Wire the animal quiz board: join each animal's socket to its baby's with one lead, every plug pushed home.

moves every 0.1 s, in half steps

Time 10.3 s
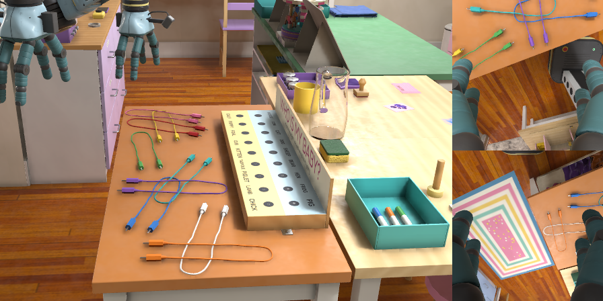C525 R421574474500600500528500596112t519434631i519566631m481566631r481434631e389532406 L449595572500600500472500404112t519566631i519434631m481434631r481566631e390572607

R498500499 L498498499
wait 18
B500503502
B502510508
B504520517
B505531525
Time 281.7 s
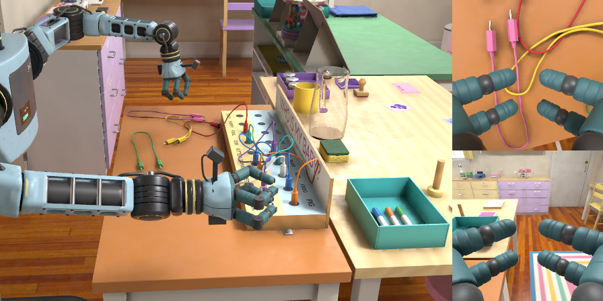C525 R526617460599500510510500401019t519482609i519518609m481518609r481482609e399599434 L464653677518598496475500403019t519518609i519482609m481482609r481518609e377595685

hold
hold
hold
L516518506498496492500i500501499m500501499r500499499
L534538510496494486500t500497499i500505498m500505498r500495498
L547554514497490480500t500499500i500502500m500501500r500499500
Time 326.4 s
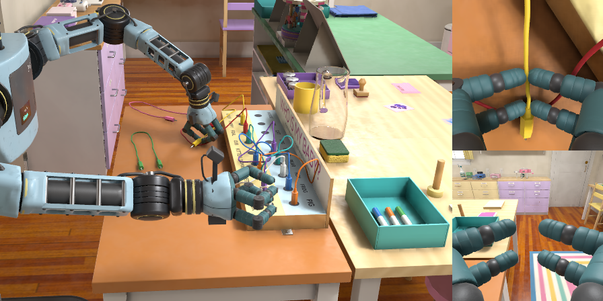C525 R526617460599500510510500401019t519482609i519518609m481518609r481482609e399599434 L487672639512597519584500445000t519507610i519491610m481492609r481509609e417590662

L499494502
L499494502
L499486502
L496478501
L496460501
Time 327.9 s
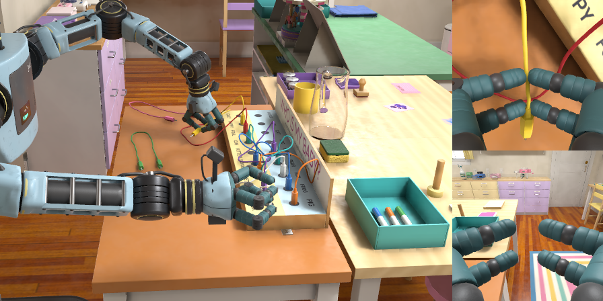C525 R526617460599500510510500401019t519482609i519518609m481518609r481482609e399599434 L487663639512597519584500445000t519507610i519491610m481492609r481509609e415586663

L499406502476514488500
L501384504463524477500t500495496i500507495r500494496
L504392501454532469500i500508495m500507496r500493496
L510412499452536461500t500494495i500509494m500508495r500492495
L516424498455536454500t500493495i500510493m500509494r500491494
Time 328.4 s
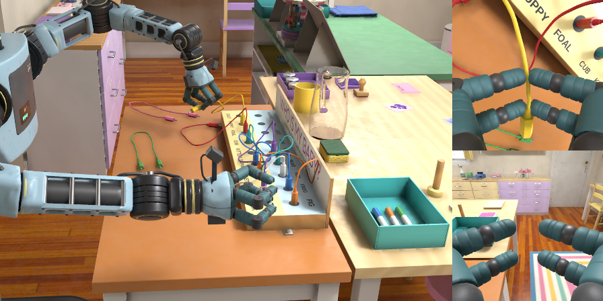C525 R526616460599500510510500401019t519482609i519518609m481518609r481482609e399599434 L488644638528596493572474435000t519507610i519492610m481492609r481509609e402585673

L522434496459532447500t500493494i500511492m500509493r500490493
L525440493462530442500t500492493i500512491m500510492r500490492
L530446490467526438500
L536452488472524435500t500492494
L542460487478518431500m500508494r500492494
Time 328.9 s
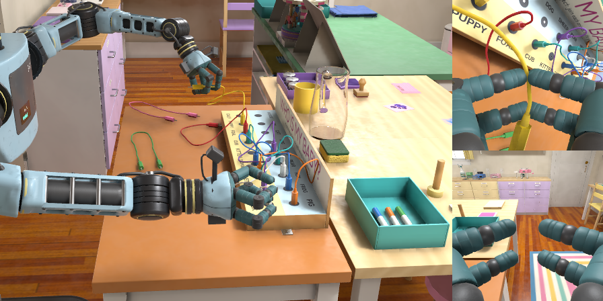C525 R526616460599500510510500401019t519482609i519518609m481518609r481482609e399599434 L494632636557572462539435435000t519507610i519492609m481496606r481505606e390592681

L545466484481514428500m500506496r500494496e480528510
L551476480486510425500
L554484477492504423500
L562492477500498423500
L569498473505490426500
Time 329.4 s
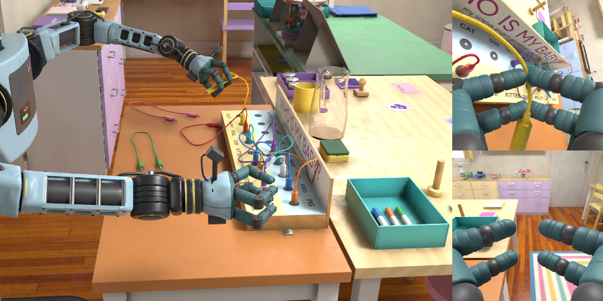C525 R526617460599500510510500401019t519482609i519518609m481518609r481482609e399599434 L506625631581532452496420440000t519507610i519492609m481495607r481506607e388599682

L581504468513482430500
L590506464520474435500
L599504459533466446500
L605504458543460458500
L599502459553458475500
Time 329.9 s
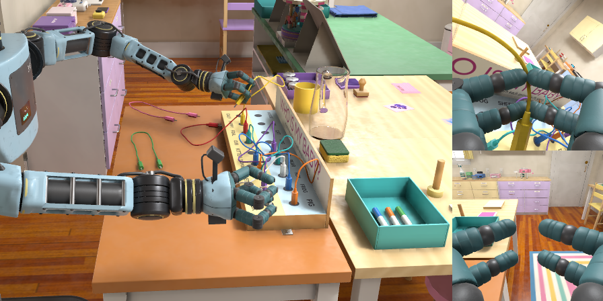C525 R526617460599500510510500401019t519482609i519518609m481518609r481482609e399599434 L525625625595500469476438426000t519507609i519492609m481495607r481506607e405603673

L586502465560458490500
L563504473564460506500
L542508480564462516500
L524518488564466524500
L513534493563472529500
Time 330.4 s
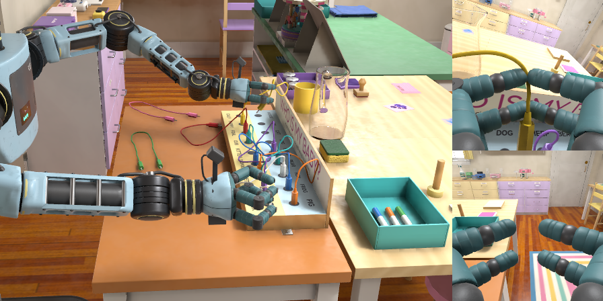C525 R526617460599500510510500401019t519482609i519518609m481518609r481482609e399599434 L538627620600509497499475403000t519507609i519492609m481495607r481506607e421592656

L505570495550480526500
L501598498534486518500
L498588499517492510500
hold
L496518501t500494496i500508494m500504497r500496497
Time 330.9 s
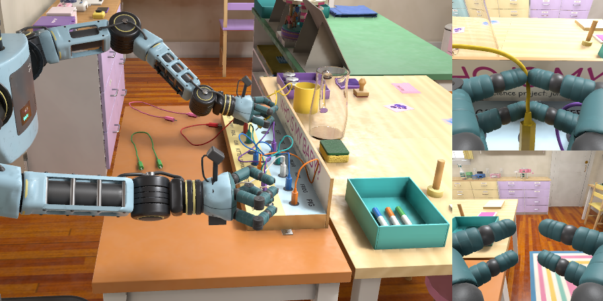C525 R526617460599500510510500401019t519482609i519518609m481518609r481482609e399599434 L539642620598519510511499401000t519507609i519492609m481495607r481506607e427593647

Lt500496498i500506497m500502499r500498499
hold
Lt500496497i500506496
hold
hold
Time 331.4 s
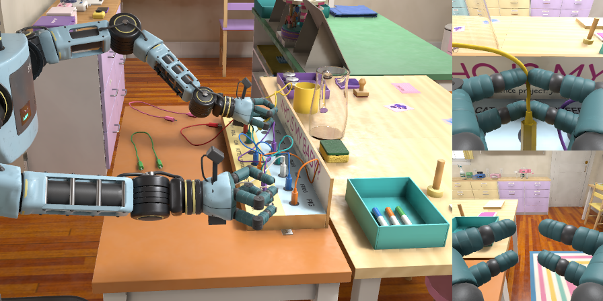C525 R526617460599500510510500401019t519482609i519518609m481518609r481482609e399599434 L539642620597520511511500401000t519507610i519492610m481494608r481506608e427593647

L498478501498496501500
L498458501495494503500
L498434501493490504500
L494424500489486505500
L480428495480474510500
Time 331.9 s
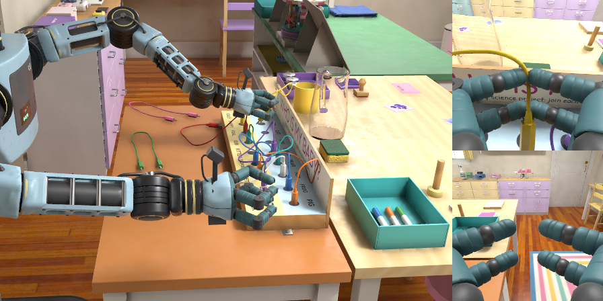C525 R526617460599500510510500401019t519482609i519518609m481518609r481482609e399599434 L539636620597522513514497401000t519507610i519492609m481494608r481506608e426587647

L458444489469462515500
L422466479462452522500t500495497i500507496m500503498
L389482474462446529500t500495496i500508495m500503497r500497497
L368492469466442534500t500494496i500509494m500504497r500496497
L358496465469440537500t500493495i500510493m500505496r500494496
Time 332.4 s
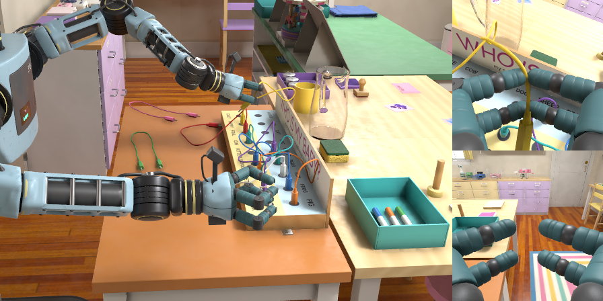C525 R526617460599500510510500401019t519482609i519518609m481518609r481482609e399599434 L523627616584541536547479414000t519507610i519492609m481495607r481506608e424578645

L356500464473440538500i500511492m500506495r500493495
L356506464475438540500t500492494i500512491m500506495r500493495
L363524468480438543500
L374546471482436542500m500507495
L401582477486436541500e534536448
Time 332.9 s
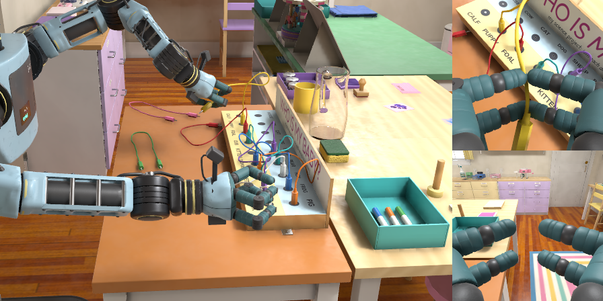C525 R526617460599500510510500401019t519482609i519518609m481518609r481482609e399599434 L495631610550567555582484445000t519507610i519492609m481495607r481505608e425575641

L429612484487438539500e541560444
L458638490492452531500e540576448
L478650495495470520500e534582456
L489636499496486509500t500494495i500509494m500505496r500496496e525576469
L494612502t500493495i500510493m500506495r500495495
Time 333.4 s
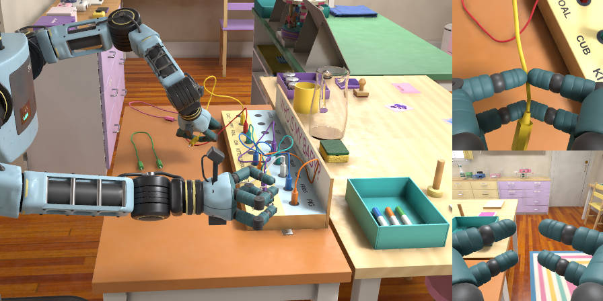C525 R526617460599500510510500401019t519482609i519518609m481518609r481482609e399599434 L485654607518577561596500472000t519507610i519492609m481495608r481505608e432588631

L496582501498498501500m500507495r500494495
L496562501t500492494i500512491m500508494r500492494
L498538501
Lt500494496i500509494m500505497r500495497
Lt500496497i500506496m500502498r500498498
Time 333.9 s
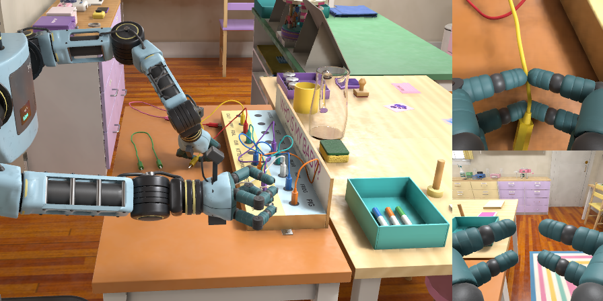C525 R526617460599500510510500401019t519482609i519518609m481518609r481482609e399599434 L485670607516578561597500474000t519507610i519492609m481495608r481506608e433595629

hold
hold
Lm500502499r500498499
hold
hold
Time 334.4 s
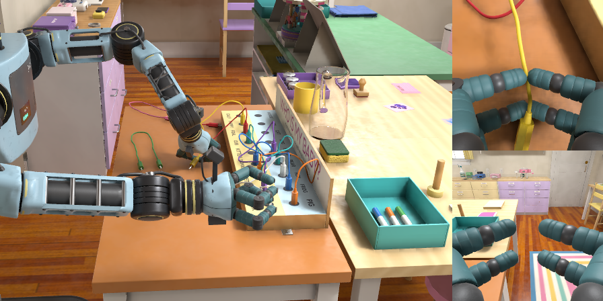C525 R526617460599500510510500401019t519482609i519518609m481518609r481482609e399599434 L485670607516578561596500474000t519507610i519492609m481494608r481506608e433595629

hold
hold
L499504502
L499510502
Lt500499498i500503497m500499499r500500499
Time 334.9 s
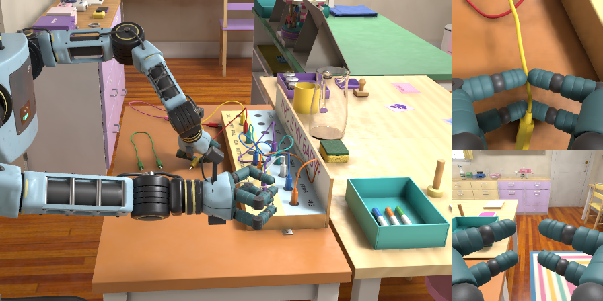C525 R526617460599500510510500401019t519482609i519518609m481518609r481482609e399599434 L485670607516578561596500474000t519507610i519492609m481494608r481506608e433596629

Lt500506499i500496499m500493500r500507500
Lt500510499i500491499m500489501r500511501
Lt500510500i500490500m500489502r500511502
Lm500490502r500510502
Lt500502500i500497500m500492502r500508502
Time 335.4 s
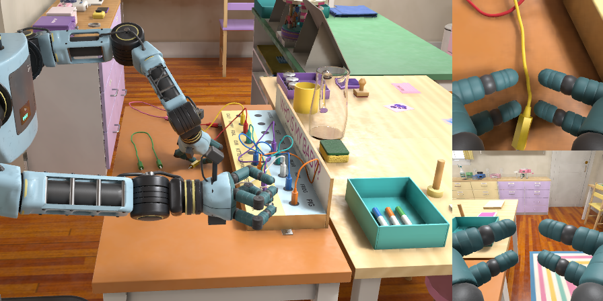C525 R526617460599500510510500401019t519482609i519518609m481518609r481482609e399599434 L485671607516578561596500474018t519518609i519483609m481485608r481515608e433596629

Lm500493502r500507502
Lm500494502
L497492503492500502500r500504502
L497484503483500505500m500496502
L496476501473500507500m500498502r500502502
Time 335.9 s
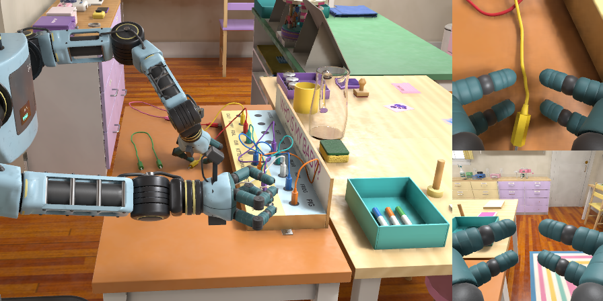C525 R526617460599500510510500401019t519482609i519518609m481518609r481482609e399599434 L485670607516580558596500474019t519518609i519482609m481479609r481521609e433595631

L497474497465500509500m500503500r500498500
L494476493461500510500r500496499
L495478491459500511500m500504499r500496499
L495478491459500511500
L496478493459500511500
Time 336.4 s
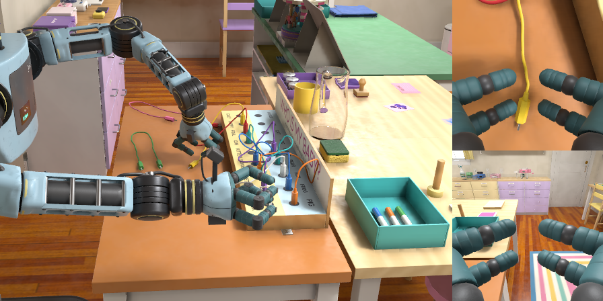C525 R526617460599500510510500401019t519482609i519518609m481518609r481482609e399599434 L484666606510592538596500473019t519518609i519482609m481481609r481518609e430594641

L494478493457500511500e482498542
L494478493457500509500
L494478493457500509500
L496480493461500510500
L497486495473500507500
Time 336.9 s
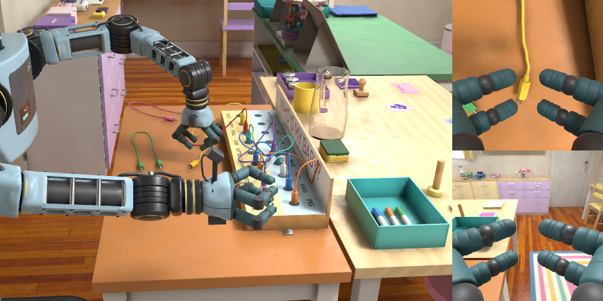C525 R526617460599500510510500401019t519482609i519518609m481518609r481482609e399599434 L483661603502600507596500473019t519518609i519482609m481482609r481518609e426594650

L498492499485500504500
hold
hold
hold
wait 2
L497502503
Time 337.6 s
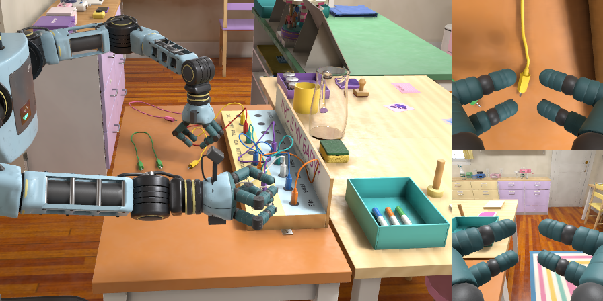C525 R526617460599500510510500401019t519482609i519518609m481518609r481482609e399599434 L483661602500600500596500473019t519518609i519482609m481482609r481518609e425595652

hold
hold
hold
hold
L499520511500498500500
L501540518
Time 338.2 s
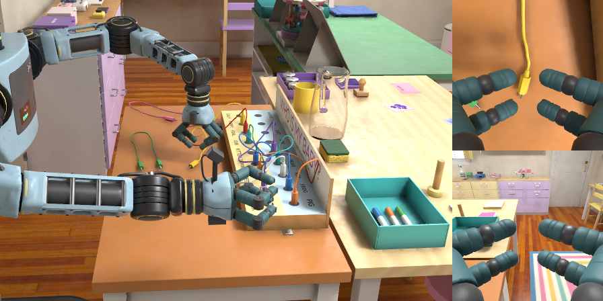C525 R526617460599500510510500401019t519482609i519518609m481518609r481482609e399599434 L483662603500600500596500474019t519518609i519482609m481482609r481518609e425595652

L500558523500496500500
L501562518
L499556513
L500546506
L499534502
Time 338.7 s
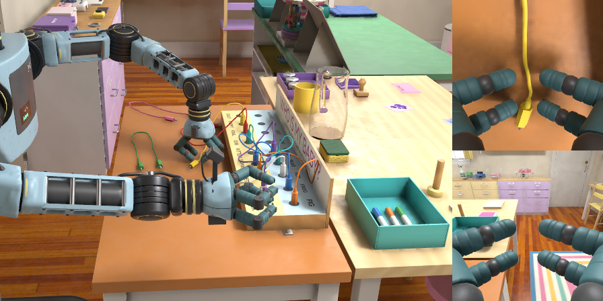C525 R526617460599500510510500401019t519482609i519518609m481518609r481482609e399599434 L483673606500600500597500475019t519518609i519482609m481482609r481518609e425601652

L498524501
L496514501
Lt500496501i500504501m500504501r500496501
Lt500496501r500496501
Lt500496501i500504501m500504501r500496501
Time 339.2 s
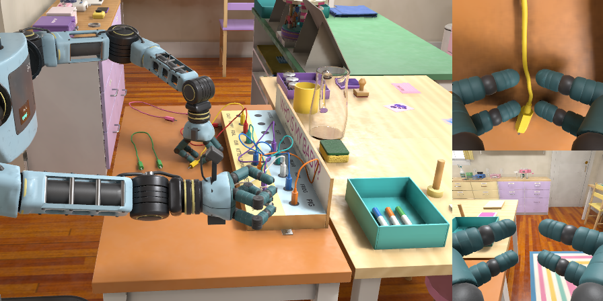C525 R526617460599500510510500401019t519482609i519518609m481518609r481482609e399599435 L483675606501600500597499475012t519514608i519486608m481486608r481514608e425602652

L499512502t500496501i500504501m500504501r500496501
Lt500496501i500504501m500504501r500496501
Lt500496501i500504501m500499501r500496501
Lt500496501i500504501r500502501
Lt500496501i500504501
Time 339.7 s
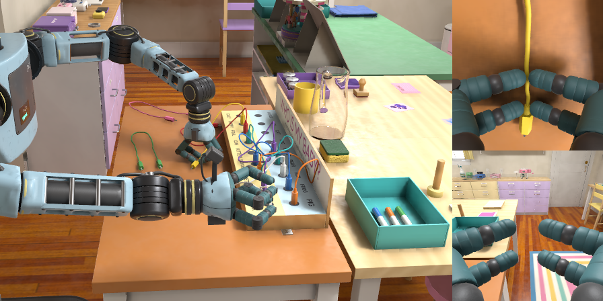C525 R526617460599500510510500401019t519482609i519518609m481518609r481482609e399599435 L484675606501600500597499475001t519508608i519491608m481489608r481510608e425602652

Lt500496501i500504501
Lt500498501i500501501
Lt500499499i500502499m500503499r500497499
Lt500497497i500506496m500507497r500492496
Lt500495496i500509494m500509495r500490494
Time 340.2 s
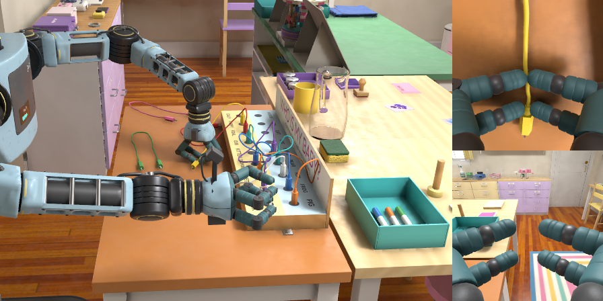C525 R526617460599500510510500401019t519482609i519518609m481518609r481482609e399599435 L484675606501600501597499475000t519507607i519492607m481490607r481510607e425602652

L497506503
L497502503r500493496
L497492503
L497482503e502486501
L496462501
